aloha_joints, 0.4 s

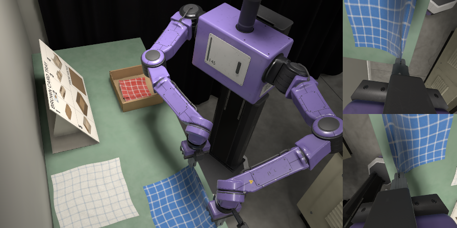R joints 81 -8 91 70 -65 -107 49, 447 145 112, 0 0 -100, 89 -45 0, 3. L joints 110 54 52 86 -52 -84 -67, 551 360 110, -1 0 -100, -90 45 0, 2. Torso joints 763. Base. Camera 1047 529 1185, -50 -43 -75, -70 71 7
[1.920, 0.949, 0.912, 1.496, -0.907, -1.457, -1.176, 0.03, 1.412, -0.140, 1.580, 1.221, -1.132, -1.874, 0.851, 0.03, 0.763, 0.000, 0.000, 0.000]

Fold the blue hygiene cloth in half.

[2.073, 0.982, 0.904, 1.593, -0.819, -1.599, -1.011, 0.03, 1.512, -0.065, 1.644, 1.324, -0.983, -1.998, 0.875, 0.04, 0.765, 0.000, 0.000, 0.001]
